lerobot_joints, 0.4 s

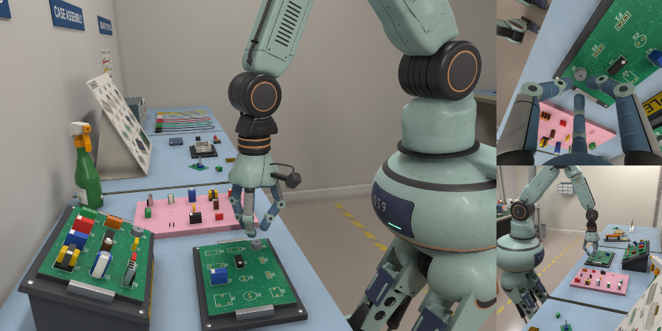R joints -7 28 121 -3 23 8, 403 48 64, 2 -1 -100, 100 3 2, 23, tips 0 -19 145, 17 10 146, -17 10 146. Torso joints 287. Base. Camera 587 687 400, -25 -92 -31, -96 27 -3
{"j1.pos": -6.7, "j2.pos": 28.5, "j3.pos": 120.8, "j4.pos": -3.4, "j5.pos": 22.5, "j6.pos": 8.3, "grip.pos": 16, "thumb_x.pos": 0.0, "thumb_y.pos": -19.1, "thumb_z.pos": 145.5, "index_x.pos": 16.8, "index_y.pos": 9.8, "index_z.pos": 145.8, "middle_x.pos": -17.3, "middle_y.pos": 10.1, "middle_z.pos": 146.0, "t1.pos": 287.4, "forward.pos": 0.0, "left.pos": 0.0, "turn_left.pos": 0.0}

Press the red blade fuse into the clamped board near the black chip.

{"j1.pos": 0.2, "j2.pos": 25.6, "j3.pos": 118.2, "j4.pos": -0.7, "j5.pos": 28.3, "j6.pos": -28.2, "grip.pos": 18, "thumb_x.pos": 0.0, "thumb_y.pos": -21.5, "thumb_z.pos": 146.2, "index_x.pos": 17.6, "index_y.pos": 10.2, "index_z.pos": 146.3, "middle_x.pos": -18.0, "middle_y.pos": 10.4, "middle_z.pos": 146.5, "t1.pos": 287.4, "forward.pos": 0.0, "left.pos": -0.1, "turn_left.pos": 0.0}
